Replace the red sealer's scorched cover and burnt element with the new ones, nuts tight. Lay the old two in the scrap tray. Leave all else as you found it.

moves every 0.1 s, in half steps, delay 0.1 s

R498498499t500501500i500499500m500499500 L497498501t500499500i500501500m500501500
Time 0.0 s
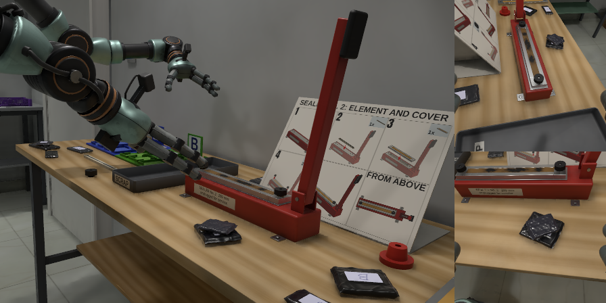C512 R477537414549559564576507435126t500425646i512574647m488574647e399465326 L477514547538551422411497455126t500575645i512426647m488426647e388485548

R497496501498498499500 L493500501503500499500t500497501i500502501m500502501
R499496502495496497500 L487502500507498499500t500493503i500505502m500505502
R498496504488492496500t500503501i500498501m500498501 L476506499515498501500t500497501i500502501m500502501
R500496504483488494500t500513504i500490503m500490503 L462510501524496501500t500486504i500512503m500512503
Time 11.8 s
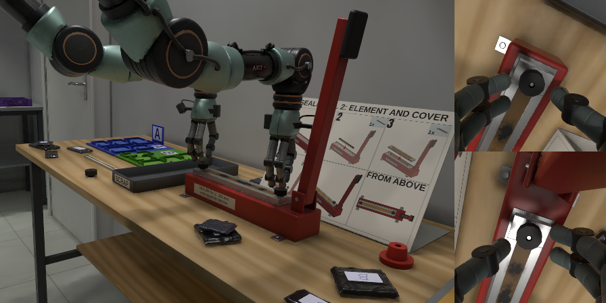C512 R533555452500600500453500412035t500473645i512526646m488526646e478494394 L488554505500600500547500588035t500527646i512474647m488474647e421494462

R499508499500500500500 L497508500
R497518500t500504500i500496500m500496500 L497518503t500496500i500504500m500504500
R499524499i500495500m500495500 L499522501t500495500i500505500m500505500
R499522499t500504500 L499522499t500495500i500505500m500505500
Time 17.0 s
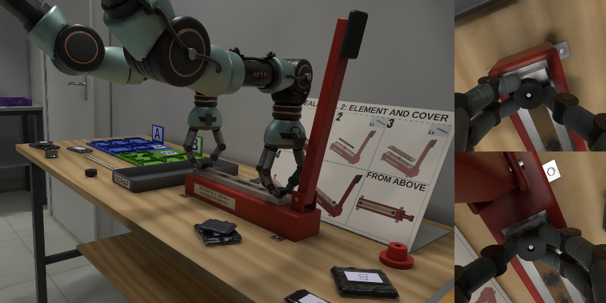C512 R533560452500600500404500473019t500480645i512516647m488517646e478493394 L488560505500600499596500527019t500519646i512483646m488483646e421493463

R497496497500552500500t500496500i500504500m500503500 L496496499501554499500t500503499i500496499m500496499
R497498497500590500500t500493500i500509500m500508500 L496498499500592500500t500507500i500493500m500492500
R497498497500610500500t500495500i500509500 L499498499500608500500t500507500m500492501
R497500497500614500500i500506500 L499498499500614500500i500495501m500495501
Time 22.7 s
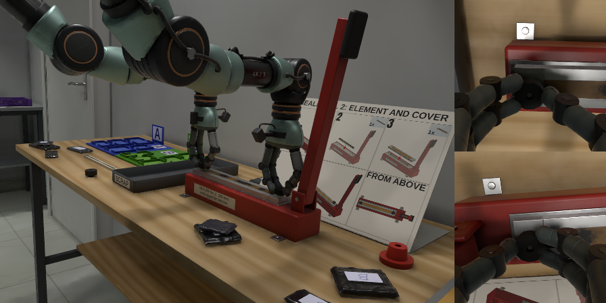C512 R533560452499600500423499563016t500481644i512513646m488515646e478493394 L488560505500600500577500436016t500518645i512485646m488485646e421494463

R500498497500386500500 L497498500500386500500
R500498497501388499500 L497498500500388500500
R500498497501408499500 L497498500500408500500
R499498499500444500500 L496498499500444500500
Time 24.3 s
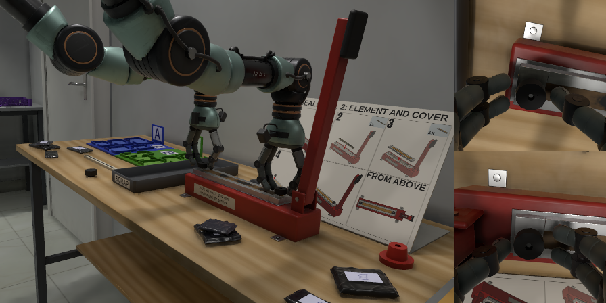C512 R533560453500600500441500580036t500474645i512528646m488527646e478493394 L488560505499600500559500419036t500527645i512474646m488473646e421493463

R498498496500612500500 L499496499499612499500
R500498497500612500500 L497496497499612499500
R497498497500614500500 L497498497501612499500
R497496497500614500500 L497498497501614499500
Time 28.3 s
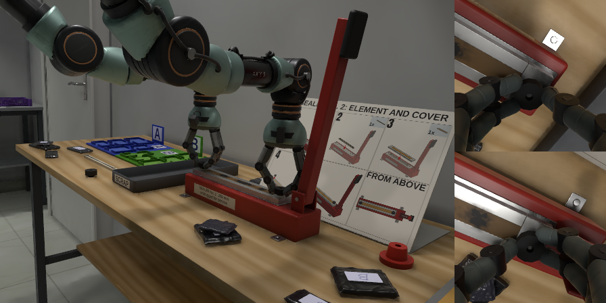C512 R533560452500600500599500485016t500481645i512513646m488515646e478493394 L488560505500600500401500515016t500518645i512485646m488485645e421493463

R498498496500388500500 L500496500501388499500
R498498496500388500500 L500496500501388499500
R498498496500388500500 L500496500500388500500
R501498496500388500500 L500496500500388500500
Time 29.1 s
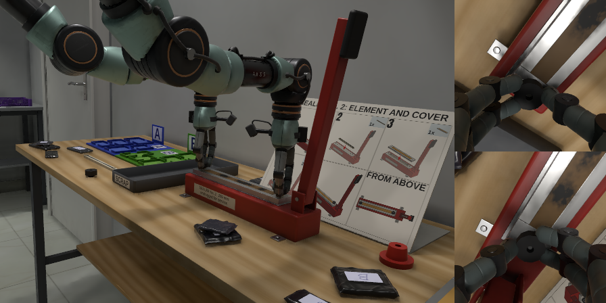C512 R533560452500600501516500599016t500481644i512513646m488515646e478493394 L488560505500600500484500401016t500518645i512485646m488485645e421493463

R500498497500388500500 L497496500500388500500
R500498497500388500500 L497496500501388501500
R500498497500386500500 L497496500501386501500
R500498497501388499500 L497496500500388500500
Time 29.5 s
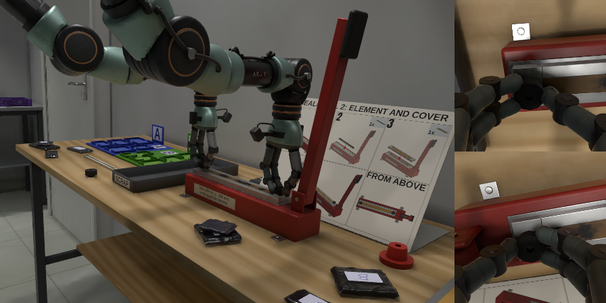C512 R533560452500600500437500578016t500481644i512513646m488515646e478493394 L488560505500600500562500422016t500518645i512485646m488485645e421493463

R500498497501388499500 L497496500500388500500
R500498497500388500500 L497496500500386500500
R500498500500394500500 L497496500500394500500
R499498499501426499500 L496496499500426500500
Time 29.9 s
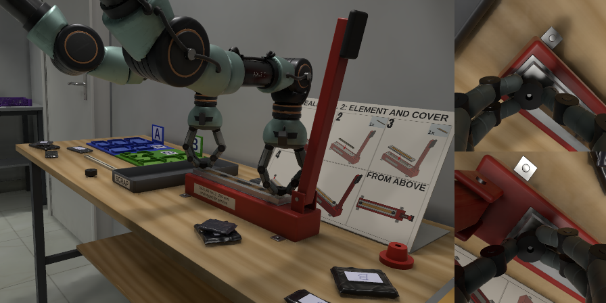C512 R533560452499600500400499506016t500481644i512513646m488515646e478493394 L488560505500600500600500495016t500518645i512485646m488485645e421493463

R499498499501460499500t500518492i500486494m500485494 L496496499500460500500t500481492i500514495m500513495
R499498499499488499500t500506498i500495498m500495498 L496496499500490500500t500493498i500505499m500504499
R499498499499504499500t500499500i500501500m500501500 L497496497500504500500t500501500i500499500m500499500
R499498499500510500500t500498500i500502500m500502500 L497496497500510500500t500502500i500498500m500498500
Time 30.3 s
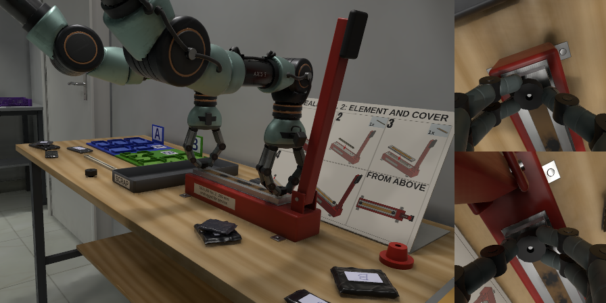C512 R533559452500600500404500471017t500481645i512514646m488516646e478493394 L488559505500600500596500529017t500519645i512484646m488484646e421493463

R499498499500518500500t500497500i500503500m500502500 L499496499500518500500t500503500i500497500m500497500
R499498499501554499500t500496500i500504500m500503500 L499498499500554500500t500503500i500496500m500496500
R497498500501592499500t500493500i500511500m500508500 L499498499500592500500t500506500i500492500m500492500
R496498499500610500500t500495501i500512500m500508500 L496498499500610500500t500505500m500491500
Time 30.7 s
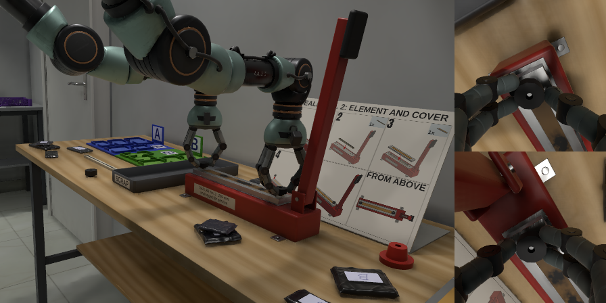C512 R533560452500600500400500499025t500477645i512518646m488520646e478493394 L488559505500600500600500501025t500522645i512481646m488480646e421493463

R497498500500612500500m500505500 L496498499501614499500m500494500
R499498499500610500500i500503500 L497498497501612499500i500497500
R497496497500612500500i500499500 L498496496500612500500
R498498493500614500500 L499496499500612500500
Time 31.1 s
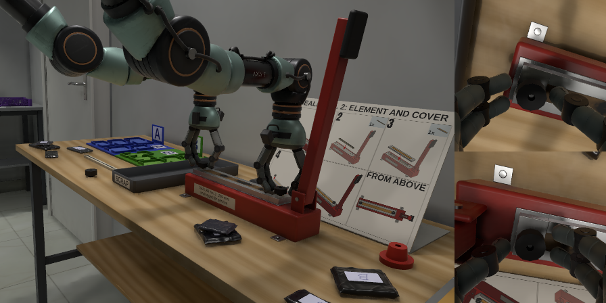C512 R533559453500600500432500574036t500474646i512528646m488526646e478493394 L488559505500600500567500426036t500527645i512475646m488474646e421493463

R500500494500612500500 L499498499500610500500
R498498496501612501500 L499498499500612500500
R499496499500610500500 L499496499500612500500
R497498497500614500500 L497498497500614500500
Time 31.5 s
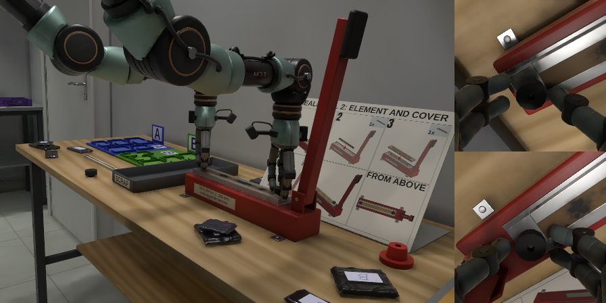C512 R533560452500600500509500600036t500473646i512526646m488526646e479493394 L488559505500600500491500400036t500527645i512474646m488473646e421493463

R497496500501614499500 L497498497500612500500
R497498497500614500500 L497498497500614500500
R497498497500612500500 L497496497500612500500
R499498499500610500500 L497498497500610500500
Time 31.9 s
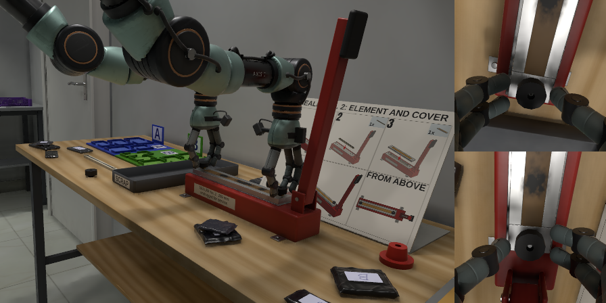C512 R533560452500600500580500560036t500473646i512526646m488526646e478493394 L488559505500600500420500440036t500527645i512474646m488473646e421493463

R499498499500614500500 L499498499499614499500
R499496499500614500500 L499498499499614499500
R497496497500612500500 L497496500500612500500
R497496497500614500500 L497498497501614499500
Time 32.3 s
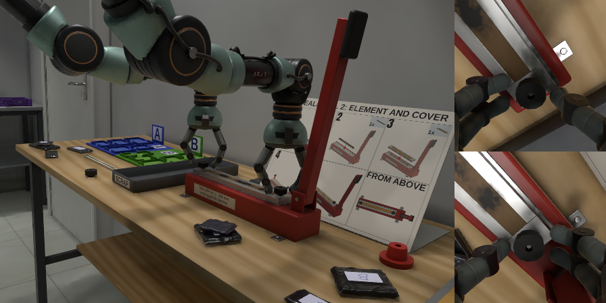C512 R533560452500600500600500492036t500473646i512526646m488526646e479493394 L488559505500600500400500508036t500527645i512474646m488473646e421493463

R498500496500614500500 L497498497501614499500
R499498499500614500500 L497498497500614500500
R498498496500612500500t500505500i500497500m500497500 L499496499500612500500t500496500i500504500m500503500
R498498496500612500500i500496500m500496500 L499496499500612500500t500495500
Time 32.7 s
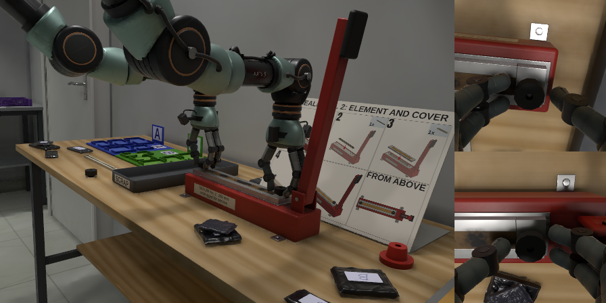C512 R533560452500600500551500414035t500473646i512525646m488525646e479493394 L488559505500600500449500586036t500527645i512474646m488473646e420493463

R498498496500612500500t500505500i500496500 L499496499500612500500i500505500m500504500
R499498499500612500500t500505500i500496500m500496500 L499496499501612499500t500495500i500505500m500504500
R499498499500604500500t500501499i500496500m500496500 L497498497501604499500t500495500i500504500
R499496499499566499500t500500499i500496500m500496500 L497500497500566500500i500504500m500504500
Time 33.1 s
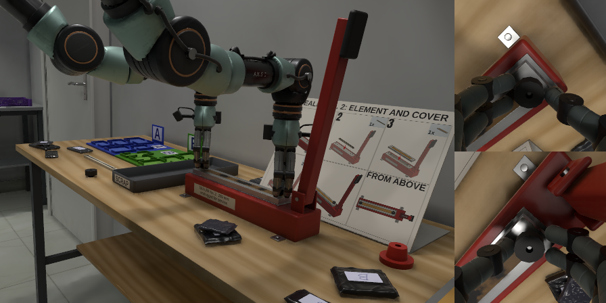C512 R533560452500600500472500404025t500478646i512521646m488521646e479493394 L488559505500600500528500596025t500521645i512480646m488478646e420494463

R497496497500526500500i500496500m500496500 L499498499500526500500t500501500i500504500
Ri500496500m500496500 Lt500501500i500504500m500504501
Ri500496500m500500501 Li500500501
Rt500499500i500496500m500501500 Li500499500m500504501
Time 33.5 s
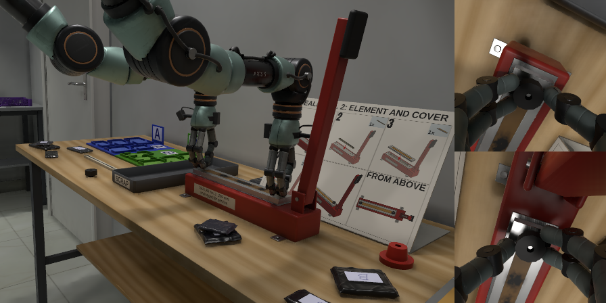C512 R533560452499600500453500412022t500478645i512516646m488518647e479493394 L488559505500600500547500588022t500521646i512483647m488481647e421493463

R499498499501496499500i500495500 L497498497500496500500m500505500
R499498499501462499500t500506498i500495498m500493497 L499498499500462500500t500492498i500507498m500506498
R497498500500420500500t500514496i500490496m500487496 L499498499500418500500t500483493i500514495m500512495
R497498500500394500500t500518493i500487494m500484494 L499496499500392500500
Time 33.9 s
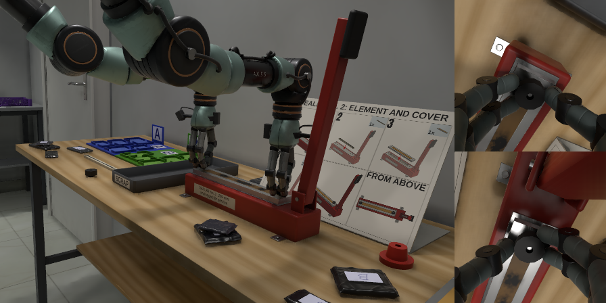C512 R533560452500600500471500404020t500478645i512514646m488517646e479493394 L488559505500600500529500596019t500520646i512483647m488484647e421493463

R497496500500388500500t500518493i500487494 L499496499500390500500t500482492i500515495m500512495
R497496497500384500500 L497496497500386500500t500481492i500515494m500513494
R497496497500386500500t500519492i500485494m500483494 L497496497500386500500t500479490i500517493m500515493
R497496497500388500500t500522490i500483492m500482492 L499496499500388500500t500477489i500519492m500517493
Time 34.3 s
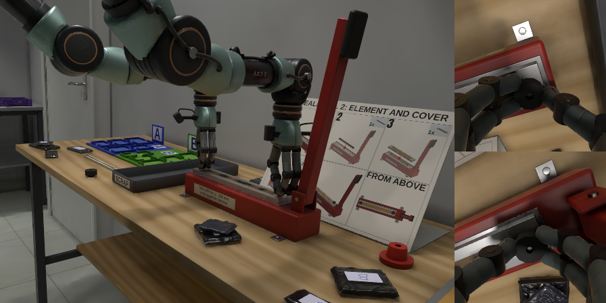C512 R533560452500600499551500414017t500480644i512513646m488516646e479493394 L488559505500600500450500586017t500518645i512484646m488485646e420494463

R497496497500386500500t500519492i500485494m500484494 L499494499500386500500t500479490i500517493m500514494
R497496497501388501500t500522490i500484492m500482492 L499494499500386500500t500477489i500519492m500516493
R497496497501388501500t500523489i500483492m500481492 L499494499500388500500t500476488m500517493
R497496494500384500500 L499494499500386500500
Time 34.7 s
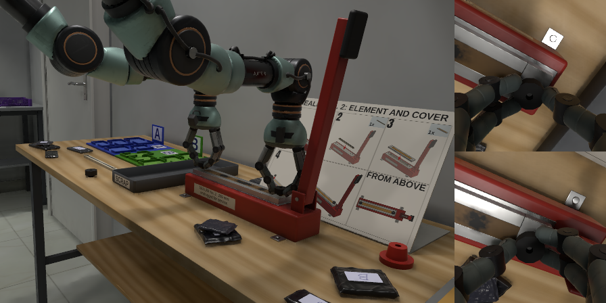C512 R533560452500600500595500469017t500480644i512513646m488515646e479493394 L488559505500600499405500531016t500518645i512484646m488485646e420494463

R497496494501386499500 L499494499500386500500
R498496496500386500500 L499494499501384501500
R498496496500386500500 L499494499503386500500
R500496494500388500500 L500494500501388499500
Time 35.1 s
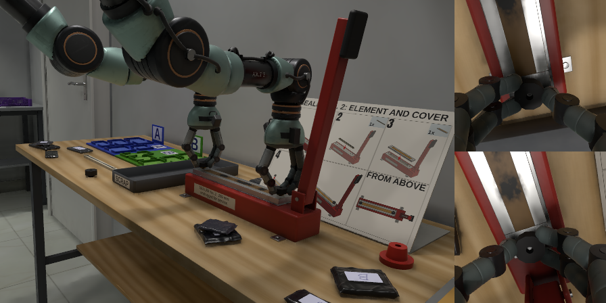C512 R533560452500600500586500551017t500481644i512513646m488515646e478493394 L488559505500600499414499449016t500518645i512484646m488485646e421494463

R500496494500386500500 L500494500500386500500
R501496496500386500500 L500494500500386500500
R501496496500386500500 L500494500500386500500
R501496496500388500500 L499494501500386500500
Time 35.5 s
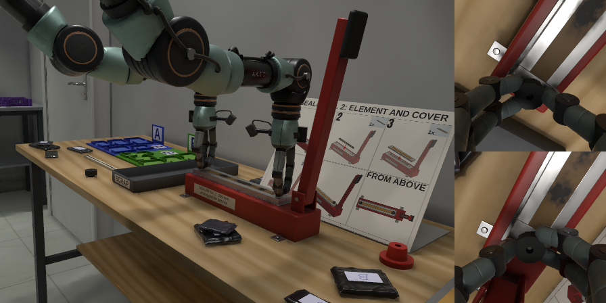C512 R533560452500600500520500598017t500481644i512513646m488515646e478493394 L488559505500600500480500402016t500518645i512485646m488485646e421494463

R501496496500388500500 L499494501500388500500
R501496496501388499500 L497494500501388501500
R501496496501388499500 L497494500501388501500
R501496499499388499500 L497494500500388500500
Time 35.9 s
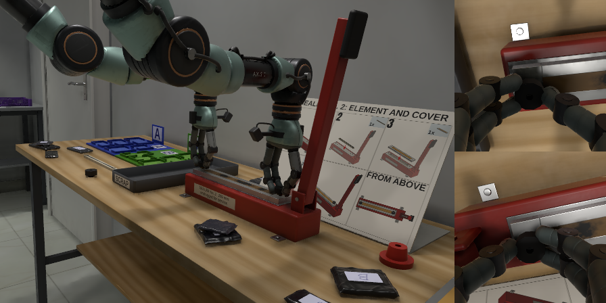C512 R532560452499600500440499580017t500481644i512513646m488516646e478494394 L488559505500600500560500420016t500518645i512485646m488485646e421493463

R501494499499386499500 L497494500500386500500
R501494499501386499500 L497494500500386500500
R501496499501388499500 L497494500500388500500
R501494499501420499500 L497494500500420500500
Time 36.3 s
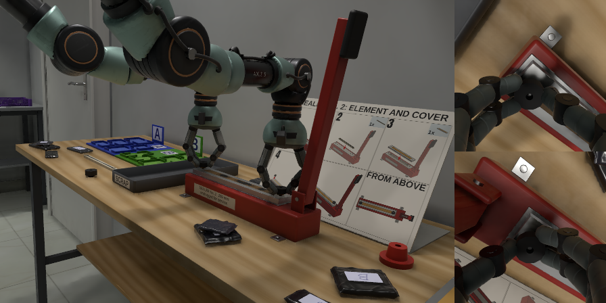C512 R533560452499600500400499499016t500481644i512513646m488516646e478493394 L488559505500600500600500501016t500518645i512485646m488485646e421493463

R500494500501456499500t500519492i500485494m500483493 L497494500500456500500t500479490i500517493m500514494
Rt500508497i500494498m500493498 Lt500491497i500507498m500506498
R499496499500502500500t500499500i500501500m500501500 L496494499501502499500t500501500i500499500m500499500
R499496499500510500500t500498500i500502500m500502500 L496496499501510499500t500502500i500498500m500498500
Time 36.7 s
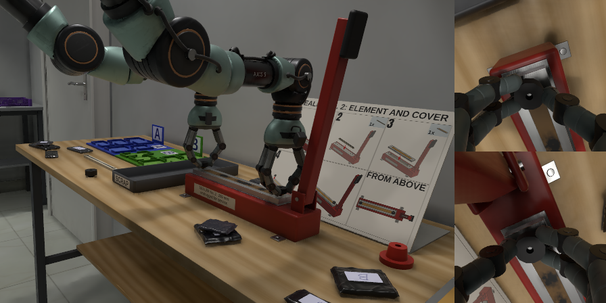C512 R533559452499600500405499470018t500480644i512514646m488516646e478493394 L488559505500600499595500530017t500519645i512484646m488484646e421494463

R499496499500514497500t500497500i500503500m500502500 L499496499500514500500t500503500i500497500m500497500
R499496499500546497500t500496500i500503500m500503500 L499496499500546500500t500503500i500497500m500496500
R497498500500586500500t500494501i500510500m500507500 L496498499500586500500t500507500i500492500m500491500
R499498499500608500500t500496501i500512500 L496500499500608500500t500505500m500491500
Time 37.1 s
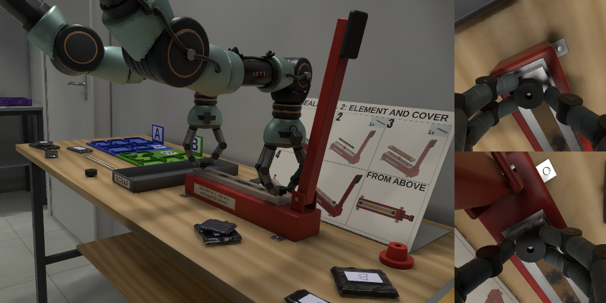C512 R533559452500600500401500486024t500477644i512517646m488519647e478493394 L488559505500600500599500514024t500522645i512481647m488481647e421493463

R499498499500612500500 L497498497500612500500m500493500
R497498497500612500500i500504500 L498496496500612500500m500498500
R497496497500612500500 L498498496500612500500
R498498496500612500500i500499500 L497498497500612500500
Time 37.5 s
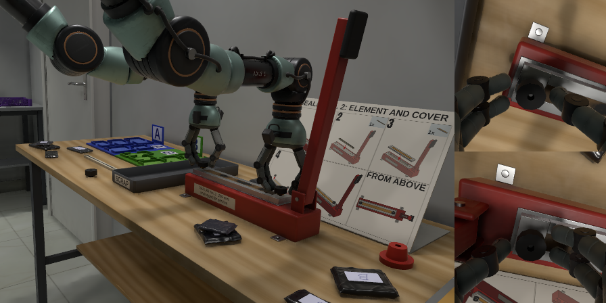C512 R533559452500600500422500563036t500474645i512527646m488526647e478493394 L488559505500600500578500437036t500527645i512474647m488473647e421493463

R500498494500614500500t500498500 L497498497501614499500
R498498496501612501500t500499500i500499500 L497498497501612499500
R497498497500614500500 L499498499500614500500
R497498497500610500500 L499496499500610500500
